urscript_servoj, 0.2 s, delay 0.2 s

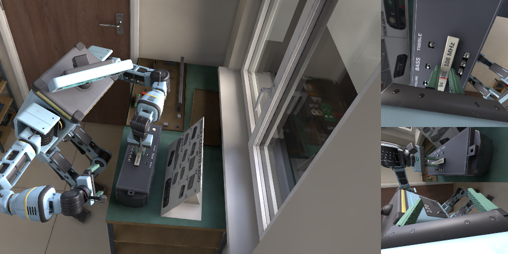R joints 108 89 -66 110 149 -80 -3, 394 -327 232, -5 85 -52, 37 -47 -80, 108. L joints 130 4 -90 91 -82 91 12, 450 -59 134, 0 0 -100, -97 -26 0, 21. Torso joints 336. Base. Camera 877 -946 1461, -15 65 -75, 92 36 13
servoj([1.8770, 1.5581, -1.1567, 1.9187, 2.5963, -1.3953, -0.0526]) # right
rq_move(4) # right
servoj([2.2691, 0.0743, -1.5686, 1.5954, -1.4245, 1.5803, 0.2097]) # left
rq_move(205) # left
set_torso([0.336])
set_base([0.000, 0.000, 0.0000])

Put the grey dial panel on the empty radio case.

servoj([1.8766, 1.5573, -1.1569, 1.9176, 2.5960, -1.3956, -0.0528]) # right
servoj([2.2577, 0.0739, -1.5747, 1.5968, -1.4344, 1.5703, 0.2111]) # left
rq_move(226) # left
